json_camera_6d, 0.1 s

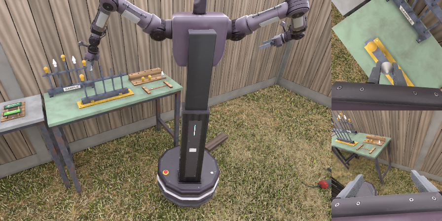R 672 -452 1435, -73 16 66, 53 -47 70, 110. L -529 -302 1453, -36 73 59, 22 -55 81, 24. Base. Camera 1615, 0 -83 -56
{"right": {"position": [0.672, -0.452, 1.435], "rotation": [-0.422, -0.866, -0.266, 0.531, -0.475, 0.702], "gripper": 0.110}, "left": {"position": [-0.529, -0.302, 1.453], "rotation": [-0.909, -0.415, -0.037, 0.217, -0.547, 0.809], "gripper": 0.024}, "base": [0.000, 0.000, 0.000]}

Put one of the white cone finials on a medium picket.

{"right": {"position": [0.672, -0.452, 1.435], "rotation": [-0.422, -0.866, -0.267, 0.531, -0.475, 0.702], "gripper": 0.110}, "left": {"position": [-0.529, -0.299, 1.455], "rotation": [-0.910, -0.414, -0.032, 0.217, -0.539, 0.814], "gripper": 0.000}, "base": [0.000, 0.000, 0.000]}
